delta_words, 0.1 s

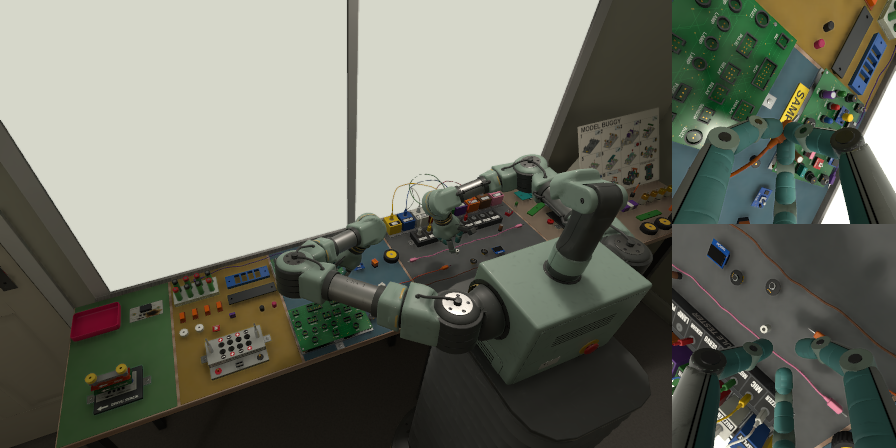R 385 992 984, 38 91 16, -83 41 -38, 26, tips 0 -21 147, 18 10 146, -18 11 146. L -38 964 825, -50 87 4, -87 -50 6, 5, tips 0 9 144, 11 -4 145, -11 -4 145. Base. Camera 1099, -1 67 74, 100 2 0

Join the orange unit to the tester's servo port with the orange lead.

R left 45 down 15 near 18 tipaway 2 cw 3 tipright 2 close 1t500500500i500500500m500500500 L left 1 down 1 near 1 tipaway 0 close 2t501500500i479502488m520502489 B500500500
